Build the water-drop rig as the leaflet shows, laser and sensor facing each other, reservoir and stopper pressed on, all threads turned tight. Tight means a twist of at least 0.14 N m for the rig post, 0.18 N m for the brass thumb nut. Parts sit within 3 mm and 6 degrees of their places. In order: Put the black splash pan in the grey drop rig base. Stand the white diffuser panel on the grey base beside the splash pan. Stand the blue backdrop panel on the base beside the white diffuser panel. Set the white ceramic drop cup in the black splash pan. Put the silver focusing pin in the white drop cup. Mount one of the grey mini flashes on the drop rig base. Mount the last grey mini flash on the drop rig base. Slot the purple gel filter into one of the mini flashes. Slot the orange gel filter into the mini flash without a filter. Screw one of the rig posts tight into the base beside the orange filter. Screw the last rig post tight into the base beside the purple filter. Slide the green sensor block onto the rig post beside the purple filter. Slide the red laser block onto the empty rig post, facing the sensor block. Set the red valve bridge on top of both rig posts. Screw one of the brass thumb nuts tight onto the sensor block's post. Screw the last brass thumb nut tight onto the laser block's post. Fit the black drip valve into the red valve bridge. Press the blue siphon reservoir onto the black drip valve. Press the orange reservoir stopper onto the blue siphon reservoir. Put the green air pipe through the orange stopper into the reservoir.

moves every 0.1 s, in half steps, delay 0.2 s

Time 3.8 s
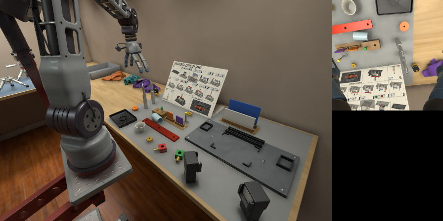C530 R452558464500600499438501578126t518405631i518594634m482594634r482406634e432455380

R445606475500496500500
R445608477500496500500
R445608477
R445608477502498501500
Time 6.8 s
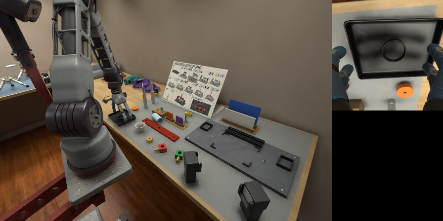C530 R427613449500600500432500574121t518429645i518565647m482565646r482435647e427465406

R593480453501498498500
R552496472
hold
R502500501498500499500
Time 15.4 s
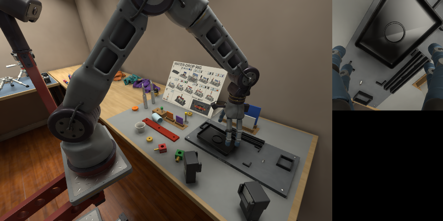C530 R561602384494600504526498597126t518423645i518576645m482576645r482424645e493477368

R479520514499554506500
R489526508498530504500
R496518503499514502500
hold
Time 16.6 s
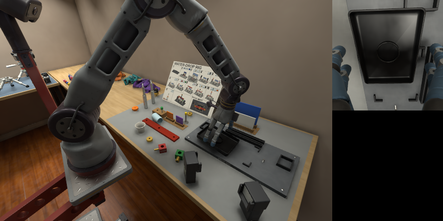C530 R555612387490599507571502570126t518423645i518577645m482577645r482423645e498481369

R500504500t500510501i500489501m500489501r500510502
Rt500505500i500490500m500489500r500511501
Rt500495500i500496500m500496500r500505500
R500500500i500502500m500503500r500501500
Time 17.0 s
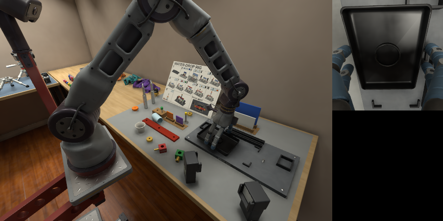C530 R555614387490599507571502571118t518434647i518568647m482568647r482431647e499482370

Rt500507502i500488503m500489503r500512503
Rt500518503i500473503m500473503r500526504
Rt500525503i500462502m500462502r500537503
hold
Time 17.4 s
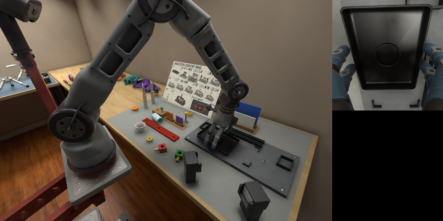C530 R555614387490599507571502571117t518433648i518565647m482566647r482434647e499482370

R500496500
R500474500t500522503
R504450496498500499500
R530442481496500496500
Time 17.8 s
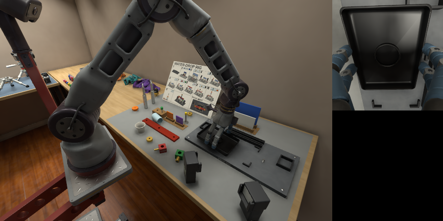C530 R555613387490599507571502571114t518434648i518564647m482564647r482435647e498481369

R558452464493500492500
R575486453490500488500
R575518453490500488500
R548542471493500492500
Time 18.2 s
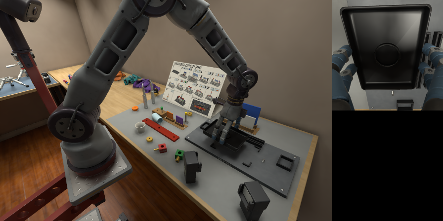C530 R566604381496600503571501571114t518434648i518564647m482564647r482435647e497480367

R517546488
R500532500
R499514502
hold
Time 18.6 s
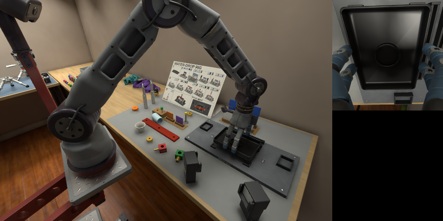C530 R572612377499600500571501571114t518434648i518564647m482564647r482435647e503486366

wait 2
R500500500
R500504500
R500510500
R500512500
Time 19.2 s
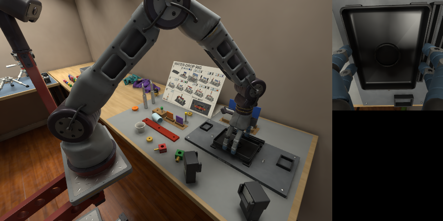C530 R572613377499600500571501571114t518434648i518564647m482564647r482435647e503486366

R500512500
R500512500
R500512500
R500510500
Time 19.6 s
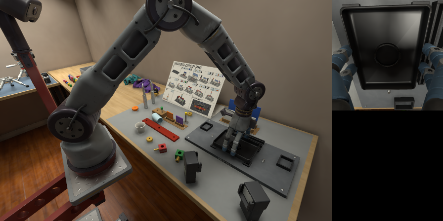C530 R572615377499600500571501571114t518434648i518564647m482564647r482435647e504487367

R500508500
hold
hold
hold
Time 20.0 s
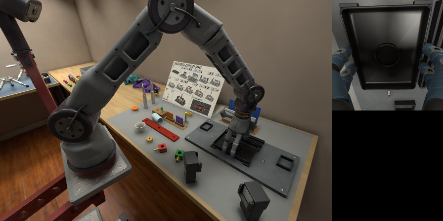C530 R572617377499600499571501571114t518434648i518564647m482564647r482434647e505488367

Rt500517502i500473502m500473502r500527503
R498498499t500506501i500491502m500491502r500509502
R499494497t500499500i500501500m500501500r500499500
R499492497
R499494497t500499500r500499500
R498496499t500499500i500500501m500500501r500499500
Rt500497500i500502500m500502500r500497500
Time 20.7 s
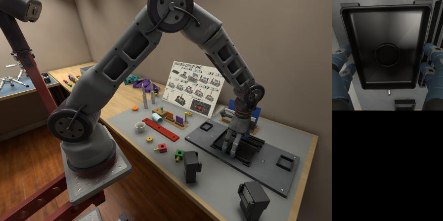C530 R572616377499600500571501571118t518432647i518567647m482567647r482433647e504487367

Rt500495500i500506500m500506500r500494500
Ri500507500m500507500r500495500
Ri500505500m500504500
R500496500t500499499i500501500
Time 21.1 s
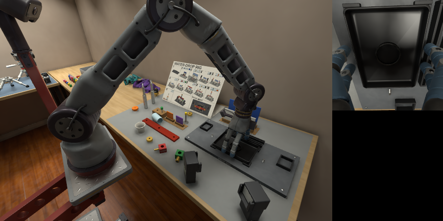C530 R571616377499600500571501571126t518428647i518571647m482571647r482428647e504487366

R500472500m500499500
R500440500t500501500i500498500m500499500r500502500
R500404500t500505500i500495500m500495500r500505500
R500382500t500508500i500492500m500492500r500508500
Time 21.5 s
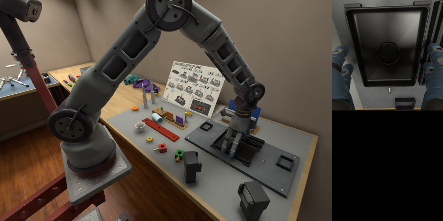C530 R571612377499600499571501571126t518427647i518573647m482573647r482427647e501484366

R498370499t500510500i500490500m500490500r500510500
R497370501t500510500i500490500m500490500r500510500
R500368504t500508500i500489500m500490500r500511500
R503372513503500499500t500506499i500489499m500490499r500511499
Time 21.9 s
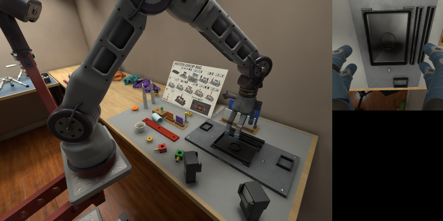C530 R571587377500600500571501571111t518436647i518564647m482564647r482437647e490474364

R510388538504500496500t500505500i500489500m500490500r500511500
R518412567508500493500t500505500i500489500m500490500r500511500
R525450598510498489500t500507500i500489500m500490500r500511500
R531482616513500488500t500508500i500489500m500489500r500512500
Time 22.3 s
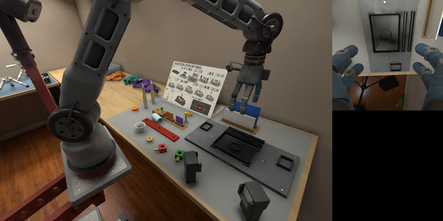C530 R573562382502600502571497570090t518445647i518551647m482552647r482449647e483469366

R535500627513500487500t500509500i500488500m500489500r500512500
R534504624516500486500t500509500i500488500m500489500r500512500
R530520618516500486500t500508500i500488500m500489500r500512500
R530544605513500487500t500508500i500488500m500488500r500512500
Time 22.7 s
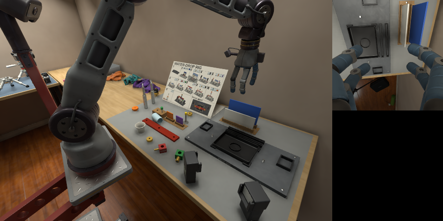C530 R580558407511599510570485570068t518454647i518538647m482540647r482463647e486472374

R521582571509500491500t500509500i500488500m500488500r500512500
R510612534t500510500i500488500m500487500r500512500
R504630509t500511500i500489500m500488500r500507500
R504626502501500498500t500511500i500494500m500494500r500506500
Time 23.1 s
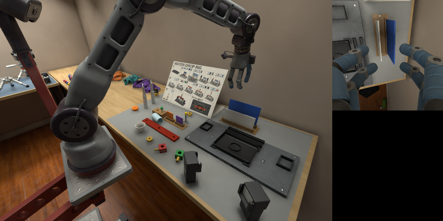C530 R585570425518597518569475568043t518465647i518524647m482526647r482476647e492479381

R501600498t500511500i500496500m500494500r500504500
R500570500t500511500
R500538500t500503499i500494498m500493498r500506498
R500516500t500508497i500485494m500485494r500515494
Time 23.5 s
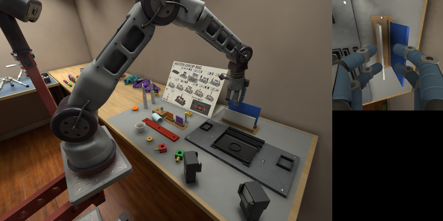C530 R585593426518597518568474568022t518478647i518516647m482517647r482484647e498486384

Rt500502500i500501500m500500499r500500501
Rt500505499i500496499m500496499r500504499
Rt500510497i500490496m500490496r500510496
Rt500500501i500505502m500505502r500495501
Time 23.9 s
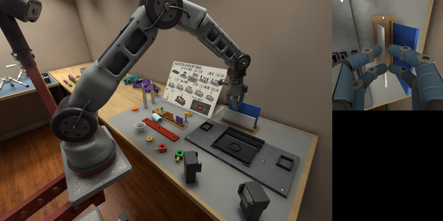C530 R585597426518597518568474568008t518485645i518509644m482509644r482491645e499486384

R500502500
R498518504
R494536508500498500500i500505501
R496544507
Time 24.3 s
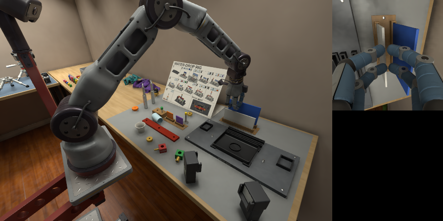C530 R585597426518597518568474568010t518486646i518512646m482512646r482488646e499487384

R499538502t500502500i500498500m500498500r500501500
R500526500t500505500i500495500m500495500r500505500
R500514500t500505500
Rt500505500i500495500m500495500r500505500
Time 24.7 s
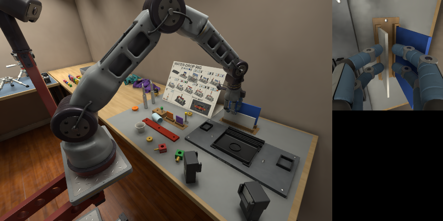C530 R584605427518597518568474569012t518486647i518514647m482514647r482486646e501490386

Rt500505500i500495500m500495500r500505500
Rt500501500i500497500m500495500r500505500
Rt500506497i500491496m500491496r500508496
Rt500518490i500474485m500474485r500525486
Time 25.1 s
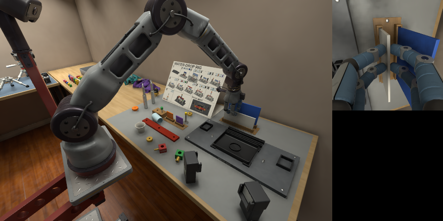C530 R585606427518597518568474569003t518491647i518510648m482510648r482491647e502490386

Rt500529482i500461471m500461471r500538472
Rt500531479i500458467m500458467r500541468
Rt500530480i500459468
Rr500539470
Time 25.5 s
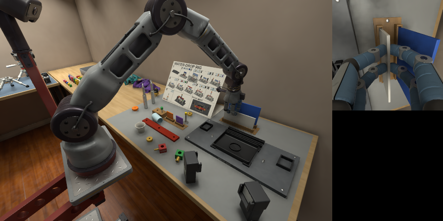C530 R584606427518597518568474569000t518493645i518508646m482508646r482493645e502490386

hold
R500496500
R500478500
R498454499
R498428490500500500500
R496418473497500501500
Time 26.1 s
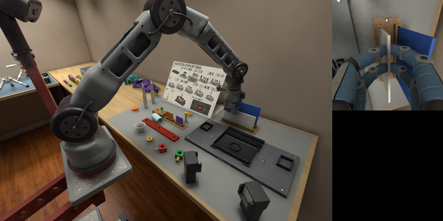C530 R584602427518597518568474569000t518494645i518508646m482507646r482493645e500488385

R486432430491500504500
R476460392486500506500
R475490376483500507500
R478512388485500508500
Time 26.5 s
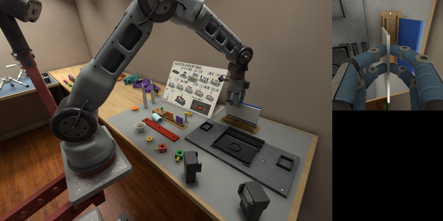C530 R582588414516598513568480570000t518494645i518508646m482507646r482493645e494480378

R488538431491500504500
R495548475495500502500
R499540497
R500516500
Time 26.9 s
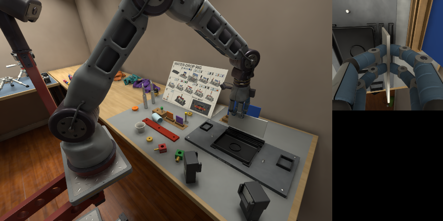C530 R578594398512599506569487572000t518494645i518508646m482507646r482493645e495479373

hold
hold
R500500500
R502504501501500498500
R502510501502498496500
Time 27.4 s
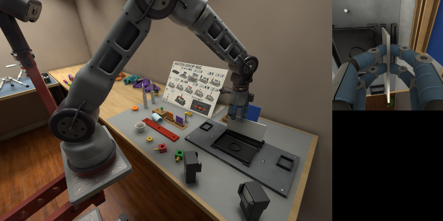C530 R578597398512599506569488572000t518494645i518508646m482507646r482493645e495480374

R501512498
R501510498
R500510500
R499510502502500501500
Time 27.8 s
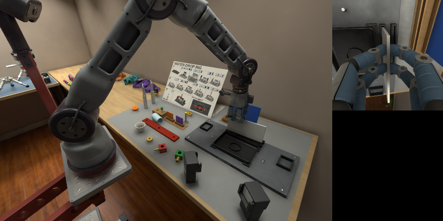C530 R579599398514599507568486572000t518494645i518508646m482507646r482493645e496480374

R500512500504500502500
R501494498498500499500
hold
hold
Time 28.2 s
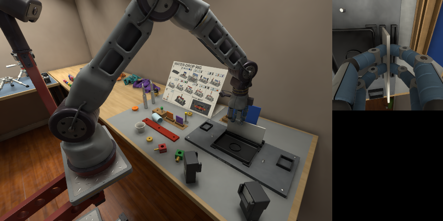C530 R579600398513599507568486572000t518494645i518508646m482507646r482493645e497481373

hold
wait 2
R500492500
R500486500
R500488500
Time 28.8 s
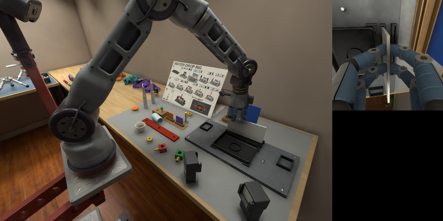C530 R579599398514599506568486572000t518494645i518508646m482507646r482493645e496480374

R500494500
hold
hold
hold
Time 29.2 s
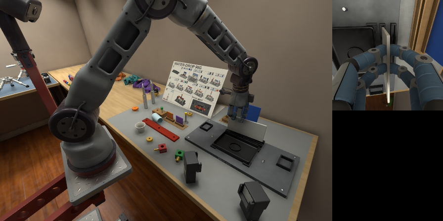C530 R579597398514599506568486572000t518494645i518508646m482507646r482493645e495480373

R502502501
R502508501
R502512501
R500510500
R500508500
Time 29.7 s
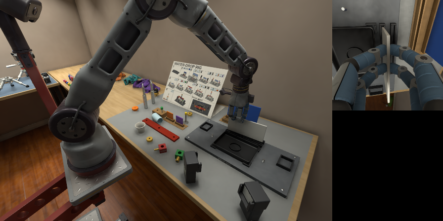C530 R579598398514599506568486572000t518494645i518508646m482507646r482493645e496481374

R499508502
R496510503
R500500500
R501498498t500528482
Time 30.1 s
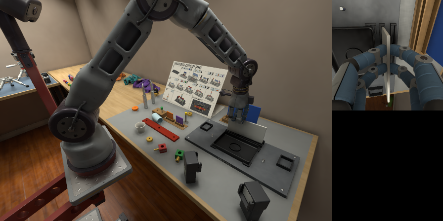C530 R579599398514599507568486572000t518494645i518508645m482507646r482493645e496481374

hold
hold
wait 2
R500492500
R500484500
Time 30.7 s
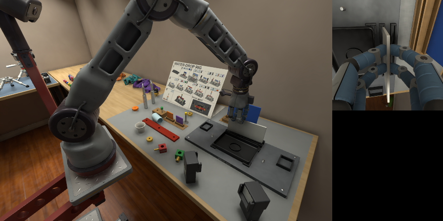C530 R579599398514599506568486572000t518494645i518508645m482507646r482493645e496481374

R500486500
R500494500
R500498500
hold
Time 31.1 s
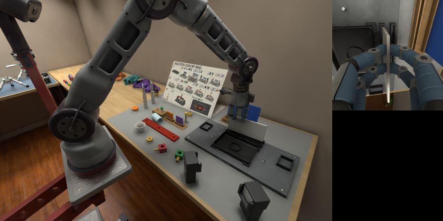C530 R579597398514599506568486572000t518493645i518508645m482507646r482493645e496480373

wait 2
R500504500
R501508498
R499512497
R498510499
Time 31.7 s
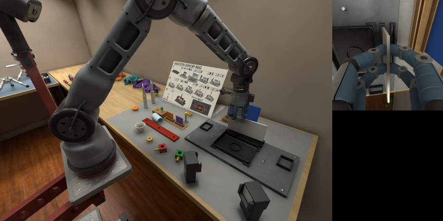C530 R579598398514599506568486572000t518493645i518508645m482507646r482493645e496480373

R499510502
R499508502499500502500
R499510502500500504500
R500500500501500498500
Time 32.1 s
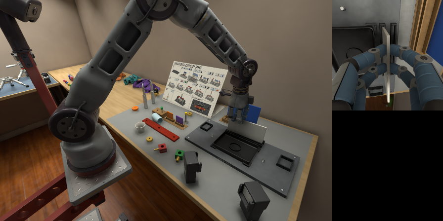C530 R579599398513599506568486572000t518494645i518508645m482507646r482493645e497481374

hold
R500498500499500497500
hold
R500500500
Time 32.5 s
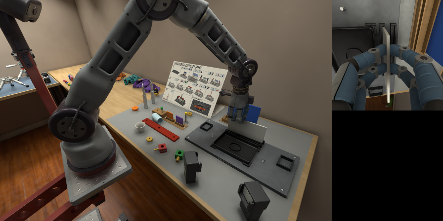C530 R579599398514599507568485572000t518493645i518508645m482507646r482493645e496481373

hold
R500498500
R500492500
R500490500
hold
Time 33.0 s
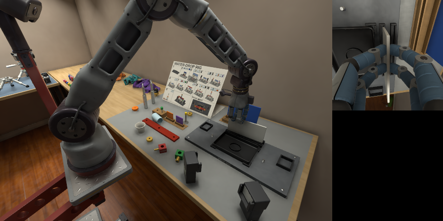C530 R579598398514599507568486572000t518493645i518508645m482507646r482493645e496481373

R500498500
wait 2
R500500500497500501500
R499502502495500502500
R499504502
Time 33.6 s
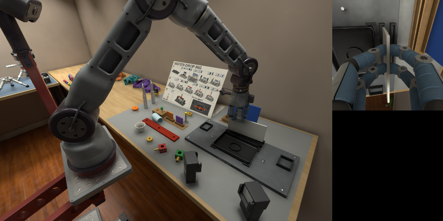C530 R579598398514599506568486572000t518493645i518508645m482507646r482493645e496480374

hold
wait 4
R498500499
R498504499
R500508500
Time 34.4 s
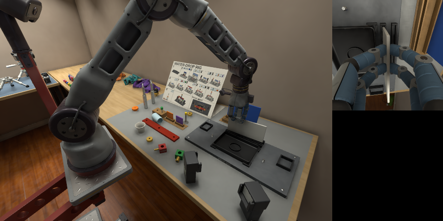C530 R579598398513599504568488572000t518493645i518508645m482507646r482493645e496481374

R500510500501500503500
R500510500503500504500i500460470m500459467
R502498501499500497500
hold
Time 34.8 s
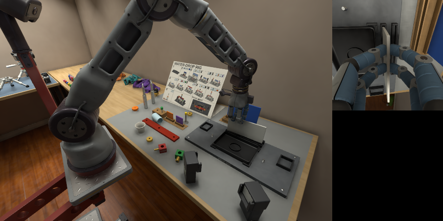C530 R579600398512599505568488572000t518493645i518508645m482507646r482493645e497482374

hold
hold
hold
hold
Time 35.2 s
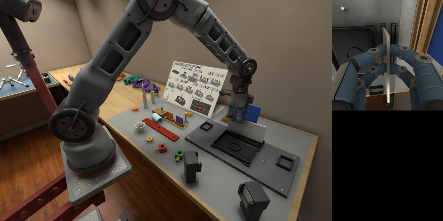C530 R579599398513599504568488572000t518493645i518508645m482507645r482493645e496481374

hold
R498498499
R498496499
R498496499
hold
R499504502
R499506502501500503500
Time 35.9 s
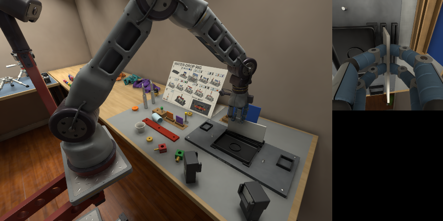C530 R579598398514599504568488572000t518493645i518508645m482507645r482493645e496481374

R500508500
R503508499503500504500
R504510497506500505500
R504510496507500508500
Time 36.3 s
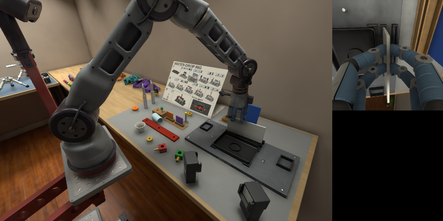C530 R579600398512599505568488572000t518493645i518508645m482507645r482493645e497482374

R504510496
R504510497
R500512500
R498510499
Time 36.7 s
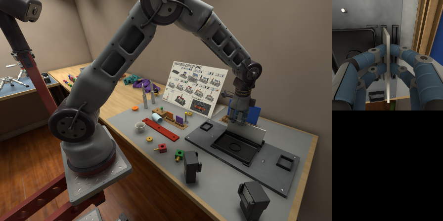C530 R579602397508599508569488572000t518493645i518508645m482507645r482493645e500484373

hold
hold
hold
Rt500517491i500475486m500474485r500525486
